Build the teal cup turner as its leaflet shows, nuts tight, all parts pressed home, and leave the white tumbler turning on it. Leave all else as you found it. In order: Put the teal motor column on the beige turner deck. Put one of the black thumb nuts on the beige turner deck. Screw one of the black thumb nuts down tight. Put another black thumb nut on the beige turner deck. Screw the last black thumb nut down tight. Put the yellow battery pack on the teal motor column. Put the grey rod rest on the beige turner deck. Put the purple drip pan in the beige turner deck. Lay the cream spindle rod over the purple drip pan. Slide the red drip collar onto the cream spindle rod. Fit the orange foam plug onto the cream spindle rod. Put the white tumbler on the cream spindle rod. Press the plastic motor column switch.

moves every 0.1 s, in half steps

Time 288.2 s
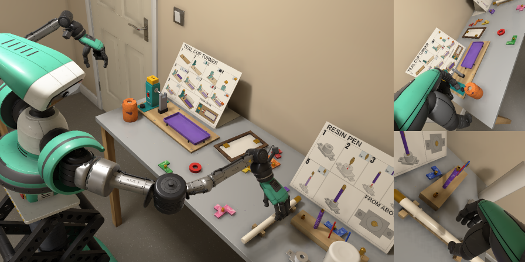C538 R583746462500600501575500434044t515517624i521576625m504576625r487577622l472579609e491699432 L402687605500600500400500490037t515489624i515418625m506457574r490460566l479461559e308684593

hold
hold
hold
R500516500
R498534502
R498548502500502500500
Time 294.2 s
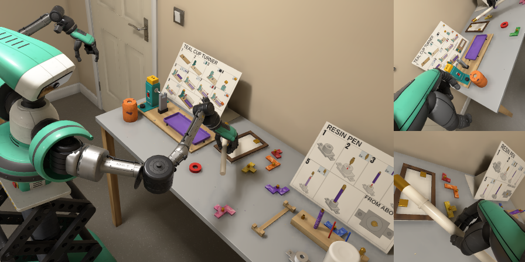C538 R540735533499600502600500506015t516530624i521562626m504559625r487556622l473557609e479698452 L387687620500600500401500490037t515489624i515418625m506457574r490460566l479461559e293684607

B499548502
B499542503
B499532502
B499519501
hold
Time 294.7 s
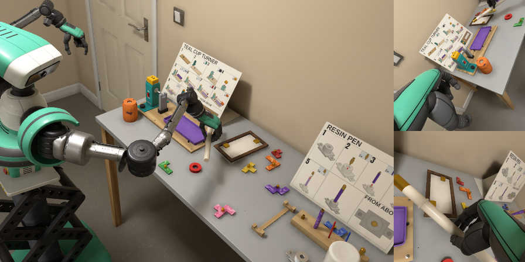C538 R527734548500600501600500507015t516530624i521562626m504559625r487556622l473557609e467698467 L374688634500600500401500489037t515489624i515418625m506457574r490460566l479461559e280684621

R507502491
hold
hold
hold
Rt499530488
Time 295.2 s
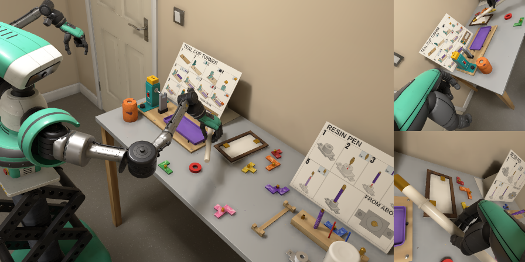C538 R527735547499600502600500507015t516530624i521562626m504559625r487556622l473557609e467698467 L374687634500600500401500489037t515489624i515418625m506457574r490460566l479461559e280684621

hold
hold
hold
hold
R488492521500492500500
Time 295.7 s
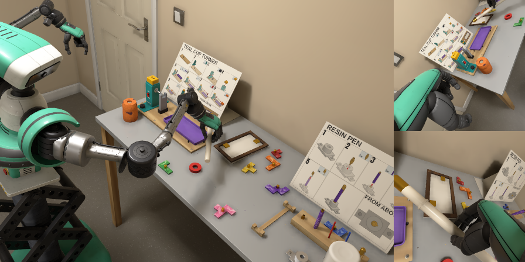C538 R527735547499600502600500507016t515530624i521561626m504559625r487556622l473557609e467698467 L374687633500600500401500489037t515489624i515418625m506457574r490460566l479461559e280684621

R476488544500482500500
R462480569500472500500
R455476587500464500500
R450470596502460498500
R448470598502460500500e502490550
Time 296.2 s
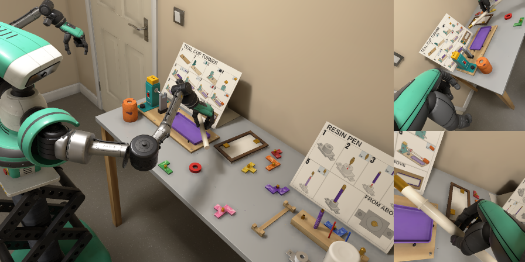C538 R518730565499600502595500532016t515530624i521561626m504559625r487556622l473557609e467698476 L374687633500600500401500489037t515489624i515418625m506457574r490460566l479461559e280684621

R448470596502460500500e502486556
R448472596502460500500e497490558
R448474598502460500500e495490566
R448478598500460498500
R451496592498462498500
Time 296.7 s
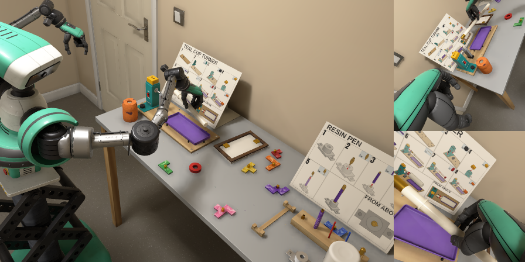C538 R505724588498600502580500560016t515530624i521561626m504559625r487556622l473557609e466695492 L374687633500600500401500489037t515489624i515418625m506457574r490460566l479461559e280684621

R457512581498466496500
R472528552498478498500
R488536521
R498526502
hold
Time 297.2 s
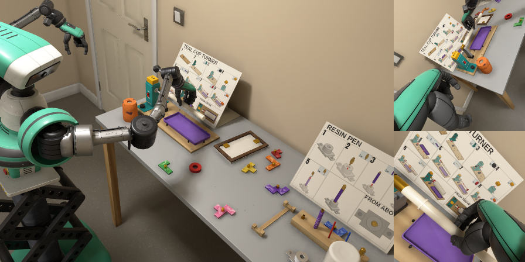C538 R497729602499600500566501575016t515530624i521561626m504559625r487556622l473557609e464697501 L374687634500600500401500489037t515489624i515418625m506457574r490460566l479461559e280684621

R500500498
hold
hold
R500498500
R500506500500498500500
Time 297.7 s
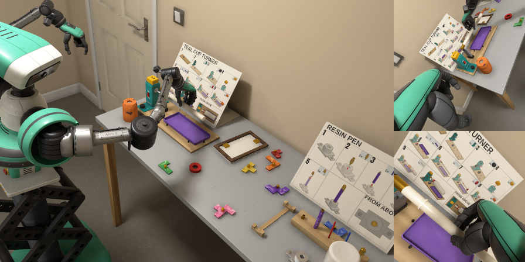C538 R497730601500600500566500575016t515530624i521561626m504559625r487556622l473557609e464697501 L374687633500600500401500489037t515489624i515418625m506457574r490460566l479461559e280684621

R500522502502498500500
R500534502502498502500
R500534502502496502500
R500524502
R500512500
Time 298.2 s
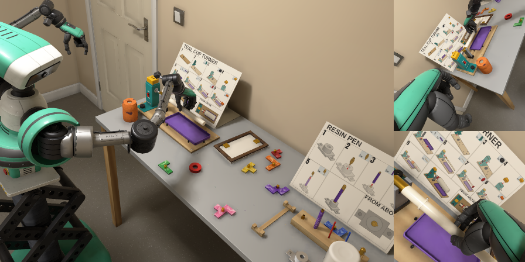C538 R497737602498600501564500577016t515530624i521561626m504559625r487556622l473557609e464701500 L374687633500600500401500489037t515489624i515418625m506457574r490460566l479461559e280684621

hold
hold
R500500500502500500500
R502504502504498500500
R500504504
R498502504
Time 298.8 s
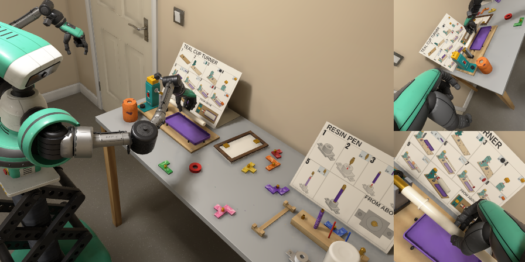C538 R497738603498600503563499577016t515530624i521561626m504559625r487556622l473557609e464702500 L374687633500600500401500489037t515489624i515418625m506457574r490460566l479461559e280684621

R496500506
R496500504
R496498504
Re500492500
R498498502
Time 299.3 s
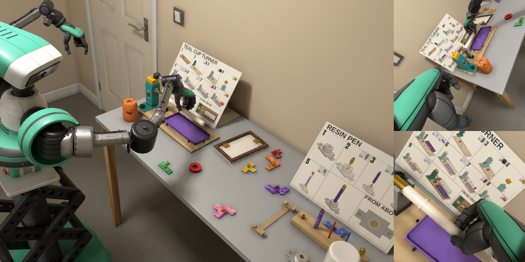C538 R497738604498600503563499577016t515530624i521561626m504559625r487556622l473557609e463701501 L374687633500600500401500489037t515489624i515418625m506457574r490460566l479461559e280684621

R498498502
R496500506
R493498507
R493498507
R491498507
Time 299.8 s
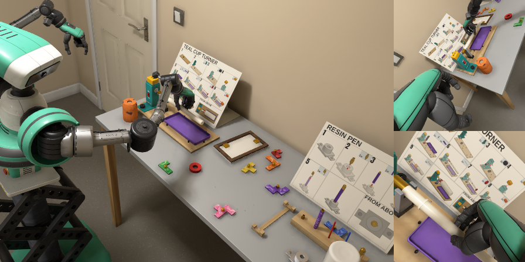C538 R495738605498600503563499577016t515530624i521561626m504559625r487556622l473557609e463701502 L374687634500600500401500489037t515489624i515418625m506457574r490460566l479461559e280684621

R491498507
R491498509
hold
R498500504r501494497
hold
hold
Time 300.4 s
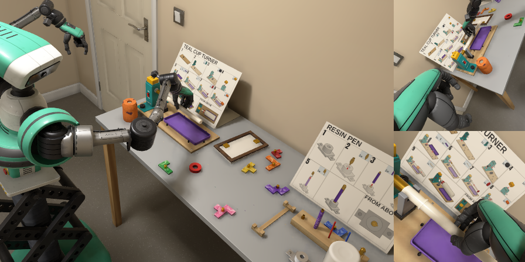C538 R494738607498600503563499577016t515530624i521561626m504559625r487556622l473557609e462701503 L374687633500600500401500489037t515489624i515418625m506457574r490460566l479461559e280684621

hold
R498498500t502540480i499476489m500489495r501493497
R496498504t502542478i499475488
R493498507t502544477i497473488m501486494l500498500
R491498509l500497500
R489498509
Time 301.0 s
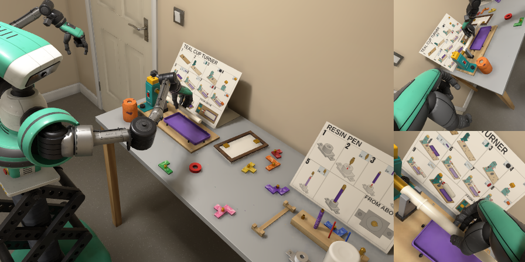C538 R493738608498600503564499577015t516530624i523561626m504559625r488556622l473556609e462701504 L374687633500600500401500489037t515489624i515418625m506457574r490460566l479461559e280684621

R489500509
R491500509
R489498511
R487498513
R485498515t503545476
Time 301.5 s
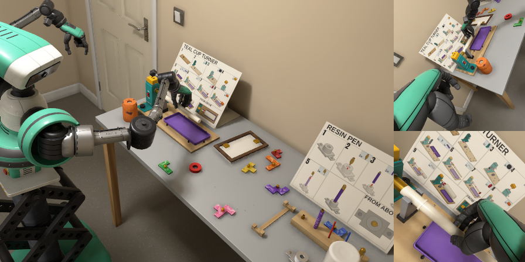C538 R492738609499600503564499577015t515530624i523560626m505558625r488556622l473554609e461700506 L374687633500600500401500489037t515489624i515418625m506457574r490460566l479461559e280684621

R481498517
R478498518
R478500520
R478500520502496502500t507546475r501494498
R496500502500498500500 B500500500
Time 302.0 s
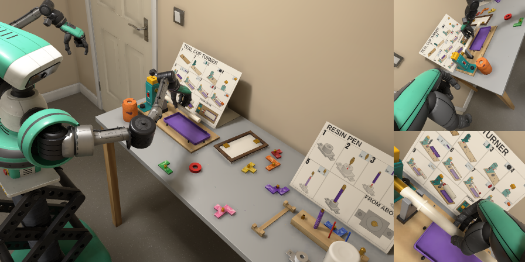C538 R492737610499600502565499576015t514529624i522560626m505558625r488555621l473554609e461700507 L374687633500600500401500489037t515489624i515418625m506457574r490460566l479461559e280684621

hold
R496500504500498500500
hold
R494500506
hold
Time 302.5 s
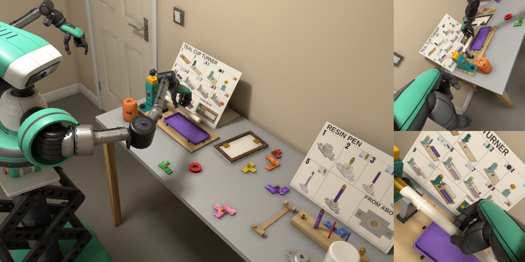C538 R492737609499600502564499576015t516530624i523560626m505558625r488555622l473554609e461700506 L374687633500600500401500489037t515489624i515418625m506457574r490460566l479461559e280684621

R494500504502498502500
R496500500
R498500498
R500502496
R502502494
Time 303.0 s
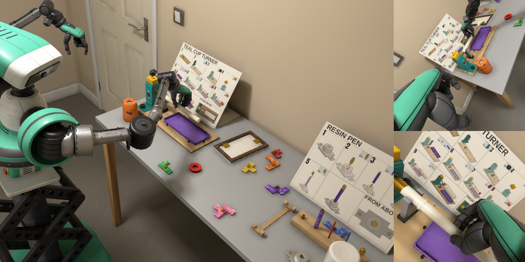C538 R492737609498600503564499577015t516530624i523560626m505558625r488555622l473554609e462701505 L374687633500600500401500489037t515489624i515418625m506457574r490460566l479461559e280684621

R505502492t504545475i497473487
R500500500
R500502500500500500500
hold
hold
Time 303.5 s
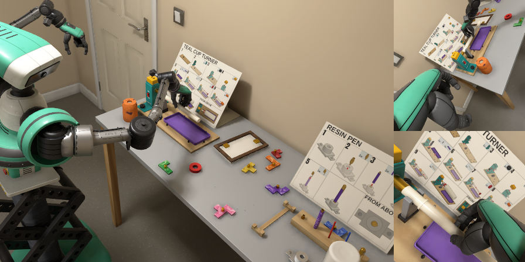C538 R492737609498600503563499577014t516530624i520561626m505558625r488555622l473554609e462701505 L374687633500600500401500489037t515489624i515418625m506457574r490460566l479461559e280684621

Rt503545476
R502502498
Rt501527490i500484494m500492497r500497499
R502504498t500503500i500498500m500499500r500499500
Rt500499500i500501500m500501500r500501500l500501500
Rt500499500i499502500m500502500r500502500l500502500
Rt500499499i500502499m500502499r500503500l500503500
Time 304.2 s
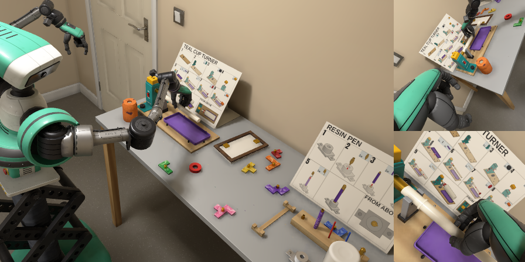C538 R492737609498600503564499577020t516527625i520563626m505561626r488557622l473556609e462701505 L374687633500600500401500489037t515489624i515418625m506457574r490460566l479461559e280684621

Rt500499500i500502500m500503500r500503500l500503500
Rt499495499i500507499m500508499r500510500l500510500
Rt499490500i500510500m500512500r500512500l500514501
Rt499493500r500510500
Rt499497500i501504500m499505500r500508500l500510500
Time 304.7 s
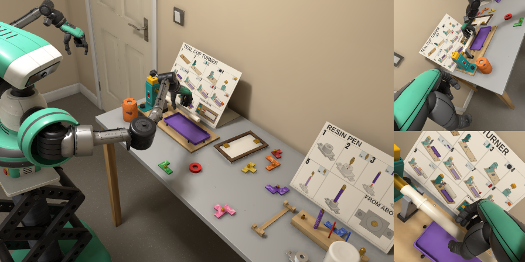C538 R492738609498600503564499577039t515519624i520573626m505573625r488570622l473570610e462701505 L374687633500600500401500489037t515489624i515418625m506457574r490460566l479461559e280684621

Rt500501500l500506499
hold
hold
Rl500501500
R500490496
R503474486
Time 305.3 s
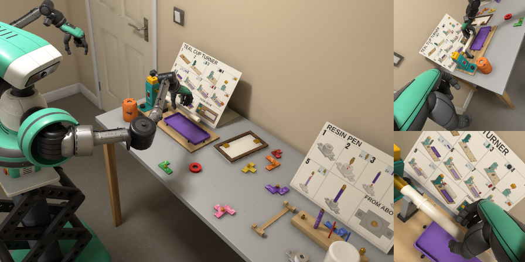C538 R492737609498600503564499577038t515520624i521573625m504573625r488574622l473576609e462701505 L374687633500600500401500489037t515489624i515418625m506457574r490460566l479461559e280684621

R506460480
R506460478
R505470484
R503484492
hold
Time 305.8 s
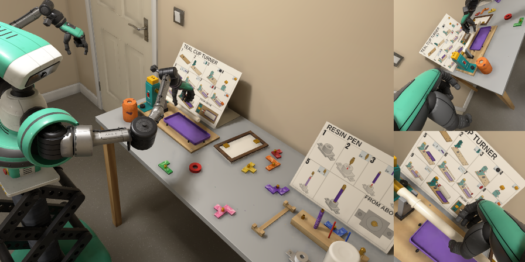C538 R493730605498600503564499577038t515520624i521573625m504573625r488574622l473576609e463698502 L374687633500600500401500489037t515489624i515418625m506457574r490460566l479461559e280684621

hold
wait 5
Ri500501500
Rt500494501i499508501m500491495r500496498l500499500
Rt500482502i497520502m501476480r501479487l502487497
Rt500473500i495525500m502474464r502467466l506469483
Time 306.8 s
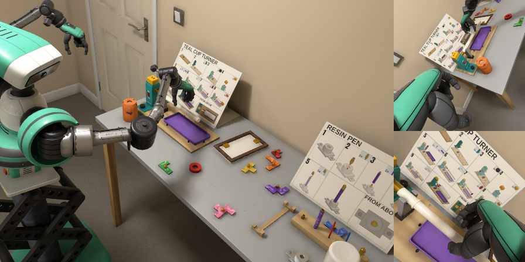C538 R493729605498600503564499577045t515513626i520584627m504561617r488566618l473572609e463698502 L374687633500600500401500489037t515489624i515418625m506457574r490460566l479461559e280684621

Rt500475497i495522496m502482460r502472456l506465461
Rt500485497m501494475r501490464l503478459
Rm500499487r501498481l501495473
Rm500500494l500501488
Rr500500498l500501496
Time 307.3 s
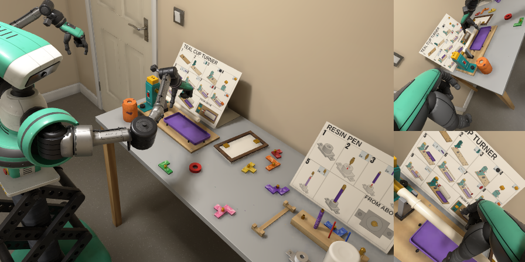C538 R493729605498600503564499577070t515488623i515601625m506544576r490539570l479538563e463698502 L374687633500600500401500489037t515489624i515418625m506457574r490460566l479461559e280684621

R503498490502500502500t500505501i500496500r500501496l500501497
R509494467506502504500t500511501i500490500
R515490437509504507500t500513501i500491500
R521488409513504509500t500513500i500494499
R529488394515504511500t500505501i500501500e513508387
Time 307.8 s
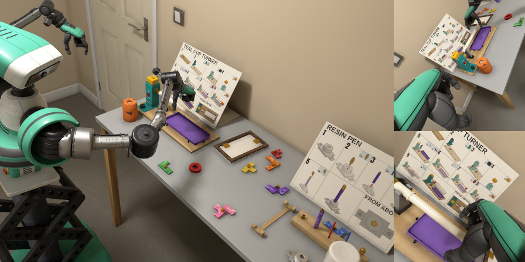C538 R495728597495600508565497576052t515500624i515591626m506544574r490540566l478539560e466701489 L374687634500600500401500489037t515489624i515418625m506457574r490460566l479461559e280684621

R531494386517504513500t501520500i501483500m500500498r500500498l501500498
R533500384517504515500t500502500i500497500m501500500r499500500l501500500
R535508384517502515500m500500501r500500501
R537514387517502517500t499495499i499504499r500500501
R537524389515502519500t500497499i500502499
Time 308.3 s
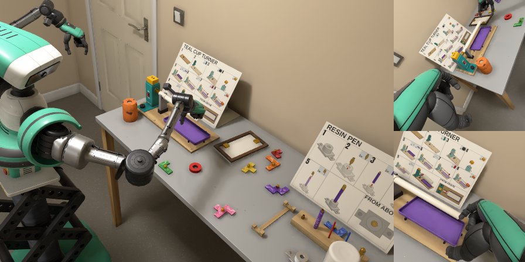C538 R505728566482595524568494573042t515508625i515586626m506544574r490540566l479539560e465703460 L374687633500600500401500489037t515489624i515418625m506457574r490460566l479461559e280684621

R537532393515504519500
R536538395515504519500t500498500i500502500
R536544397515502519500
R536550399512502521500
R532558406511502519500
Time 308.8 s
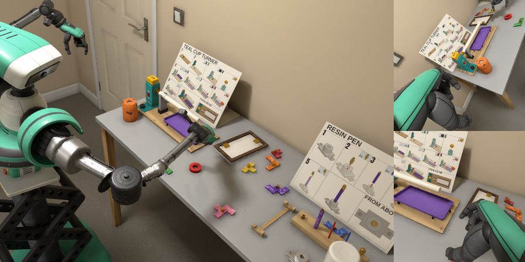C538 R514738539467587536571498570045t515506624i515588625m506544575r490540566l479539560e457703441 L374687633500600500401500489037t515489624i515418625m506457574r490460566l479461559e280684621

R524564422511502517500
R514566447507502513500e491502487
R504556476
R496538496502500502500
R494520502
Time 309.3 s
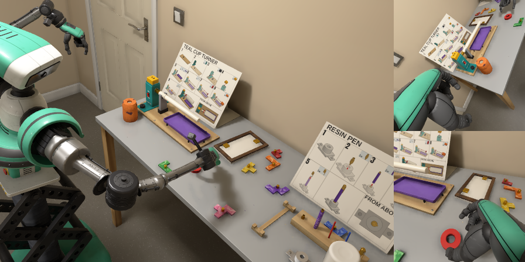C538 R517753528460582541572500569045t515506624i515588625m506544575r490540566l479539560e455704438 L374687633500600500401500489037t515489624i515418625m506457574r490460566l479461559e280684621

hold
hold
R494514502
R490530503
R487542507
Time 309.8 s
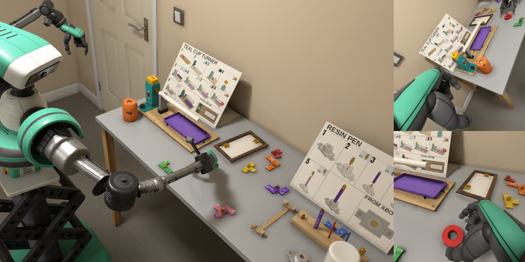C538 R516757528460582542572500569045t515506624i515588625m506544575r490540566l479539560e455704438 L374687633500600500401500489037t515489624i515418625m506457574r490460566l479461559e280684621

R489544509
R491540509
R494530506
R496516504
R496508502498500500500t499501500
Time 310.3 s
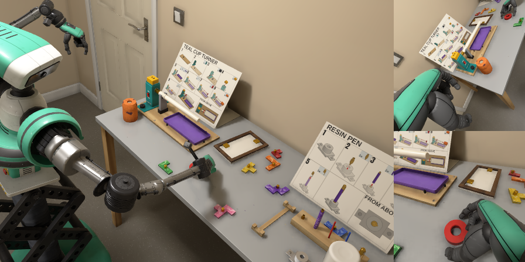C538 R514764529460582542572500569045t516506624i515588625m506544575r490540566l479539560e455707439 L374687633500600500401500489037t515489624i515418625m506457574r490460566l479461559e280684621

hold
Rt498501500
Rt499504500i500497500
R498508500t499506500i500494500
hold
Rt499506500
Rt498505500i499494500
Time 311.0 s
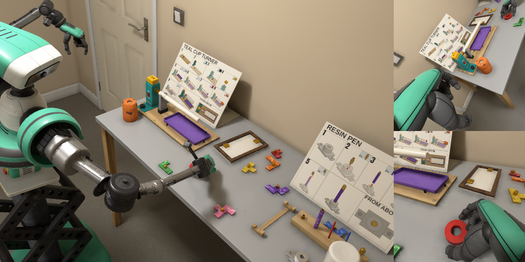C538 R514764530460582541572500569040t517509624i515585625m506544575r490540566l479539560e455707439 L374687633500600500401500489037t515489624i515418625m506457574r490460566l479461559e280684621

R498508500t498505500
Rt498505500
Ri500495500
Ri500495500
Rt498504500i500495500
Ri500495500
Rt498505500
Ri499495500
hold
Rt498504500i499495500
Rt498504500
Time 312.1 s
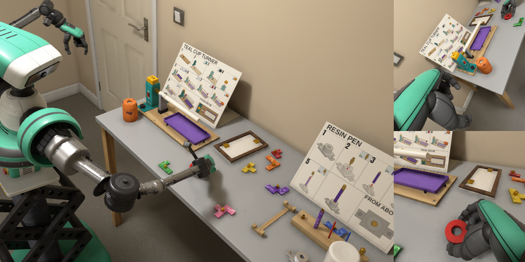C538 R514764530460582542572500569033t517514625i515580626m506544575r490540566l479539560e455707439 L374687633500600500401500489037t515489624i515418625m506457574r490460566l479461559e280684621

Rt498504500i500495500
Rt498505500i500495500
Ri500499500
Rt499508499i501491499m500500499
Rt500526494i502473494m500500497r500500497l500500498
Rt502542486i505458485
Rt503546482i506455481m500500497r500500497l500500497
Rt503546481i507453480m500500497r500500497
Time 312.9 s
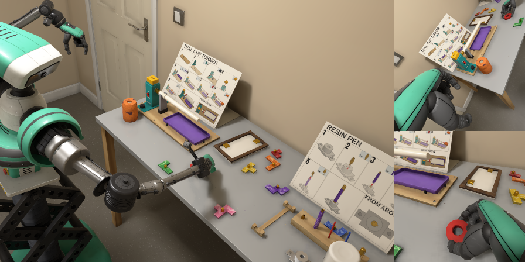C538 R514764530460582542572500569027t517519624i515577625m506544571r490540563l479539557e455707439 L374687633500600500401500489037t515489624i515418625m506457574r490460566l479461559e280684621

Ri507454481m500500497r500500497l501501498
Rt503545482m500500497r500500497l501501498
Rt503543482m501500497r500500497l501501498
R500504500
R500484500498500502500m500500497r500501497l500500498
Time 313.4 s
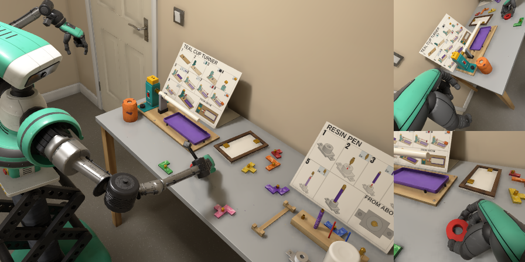C538 R514764530460582541572500569026t517520624i516579625m507544567r490540559l479541554e455707439 L374687633500600500401500489037t515489624i515418625m506457574r490460566l479461559e280684621

R502462502500502506500
R507446513505510516500i506451480m500500497l500500498
R510448521510516529500
R514458529513520539500t503542483m500501498r499501499l500501499
R516470531515524543500
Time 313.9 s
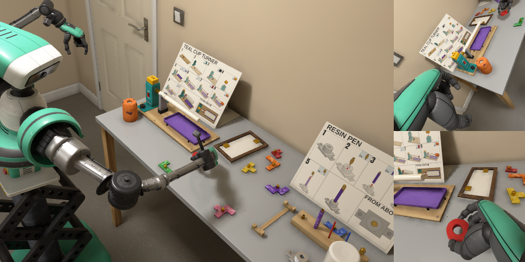C538 R516752535449568552579513560026t516521624i516579625m506545563r490541557l478541551e456707441 L374687633500600500401500489037t515489624i515418625m506457574r490460566l479461559e280684621

R516476531514524545500
R514478531515524543500t505542483r500502499
R512476531515526543500
R512480531515526543500e510504521
R511482533515524543500
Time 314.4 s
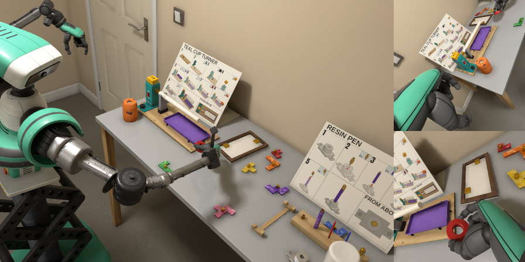C538 R519745544441538571580539545027t516521624i516579625m506545562r490543556l478542551e459710448 L374687633500600500401500489037t515489624i515418625m506457574r490460566l479461559e280684621

R511482533515524543500
R509486533515524543500
R509486533515526543500
R507492533515524543500
R507494533517524543500
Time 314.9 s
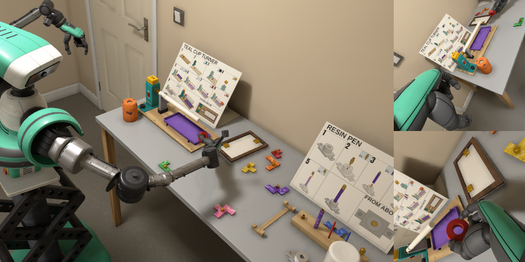C538 R521741553449507586569564535027t516521624i516579625m506545562r490543556l478542551e460712452 L374687633500600500401500489037t515489624i515418625m506457574r490460566l479461559e280684621

R507498535517524543500
R507500537515524543500
R505504537515524543500
R503506538517524543500
R499504544515524541500t506542483i506451480
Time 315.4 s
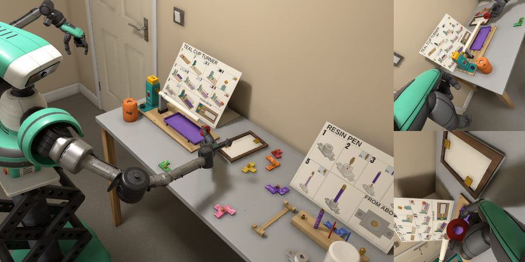C538 R524741563472479594547582533027t516521624i516579625m506545562r490543556l478542551e460716456 L374687633500600500401500489037t515489624i515418625m506457574r490460566l479461559e280684621

R490504549513520537500e497522514
R480502547508512523500e495524512
R477502538503506510500e495518508
R484498521e498504504
hold
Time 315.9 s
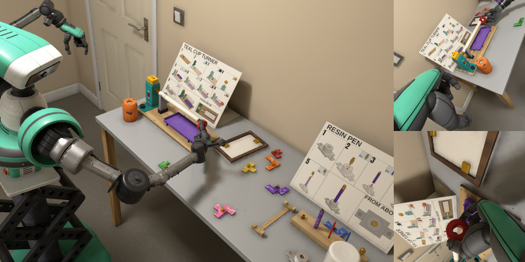C538 R520741572484471594537587533026t520521624i513579625m506545562r490543556l478542551e459720458 L374687633500600500401500489037t515489624i515418625m506457574r490460566l479461559e280684621

Rt500536487i508457485l500500499
Rt498528492i506464491m500501498r500501499l500501498
Rt497520495i505472494
Rt497519496i504474495m500500499
R498496506t499522495i503476495m500499501l500500501
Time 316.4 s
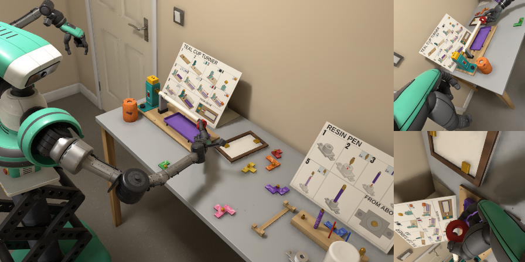C538 R520741572484471594537587533029t516517624i515577625m506546561r490544555l478543549e459720458 L374687633500600500401500489037t515489624i515418625m506457574r490460566l479461559e280684621

R493492513496502498500t501525494i503474494r500499501
R490490519494502496500t502531492i504470492
R491488517494504496500t502535489i504466489m500500501
R493492511t503539487i505461487
R498496504498502498500t504543484i506458484
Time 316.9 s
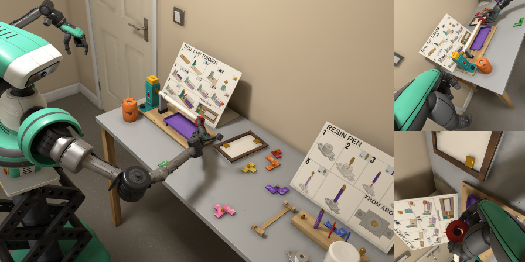C538 R518739576485475596540587529028t516518624i513577625m506545562r490543556l478542551e460718459 L374687633500600500401500489037t515489624i515418625m506457574r490460566l479461559e280684621

R500500500t504546481i508454481
hold
Ri508453480
R500498502502500500500t503544482
R500500506504500502500
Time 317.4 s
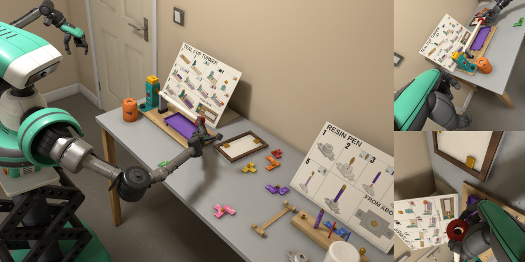C538 R518739576485475596541586529027t517521624i515579625m506545563r490543556l478542551e460718459 L374687633500600500401500489037t515489624i515418625m506457574r490460566l479461559e280684621

R499502508506500504500
R500500506
R498498504
R498500504
R498500504
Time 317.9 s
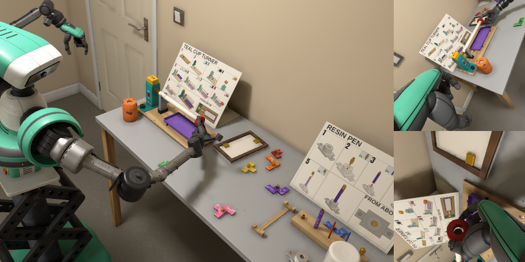C538 R518739578486472595539587531027t516521624i514579625m506545563r490543556l478542551e460719460 L374687633500600500401500489037t515489624i515418625m506457574r490460566l479461559e280684621

R498500504
R496498504
R493500507
R491500509
R489500511
